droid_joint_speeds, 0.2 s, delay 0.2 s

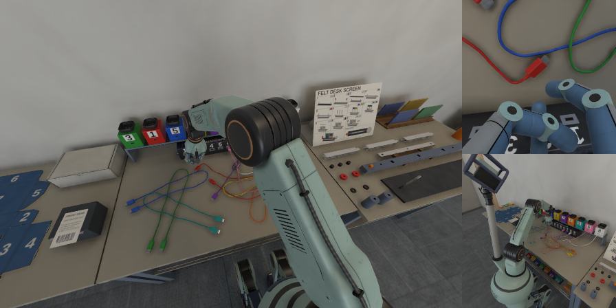R joints -21 37 75 2 50 -40, 561 244 63, 9 14 -99, 51 84 16, 26, tips 0 28 102, 15 8 147, -15 9 147. Torso joints 146. Base. Camera 60 192 644, 64 -16 -75, -24 -97 0

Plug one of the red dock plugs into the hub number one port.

[-0.08, 0.04, -0.10, -0.31, 0.19, 1.85, 0.82, 0.000, 0.000, 0.000, 0.000, 0.000, 0.000, 0.000, 0.000, 0.000, 0.000, 0.000, 0.000, 0.00]
